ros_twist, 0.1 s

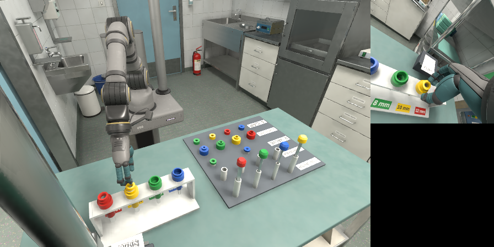R 572 -145 173, 2 4 -100, 92 -38 0, 31, tips 12 17 105, 18 61 106, 3 61 106. Base. Camera 972 -144 595, -75 32 -58, 41 91 -3

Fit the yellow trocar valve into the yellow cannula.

twist: {linear: {x: 0.001, y: 0.003, z: -0.001}, angular: {x: 0.00, y: 0.00, z: 0.00}}
gripper: {position: 0.032}
thumb: {thumb_x: 0.000, thumb_y: 0.000, thumb_z: 0.000}
index: {index_x: 0.000, index_y: 0.000, index_z: 0.000}
middle: {middle_x: 0.000, middle_y: 0.000, middle_z: 0.000}
cmd_vel: {linear: {x: 0.000, y: 0.000}, angular: {z: 0.00}}
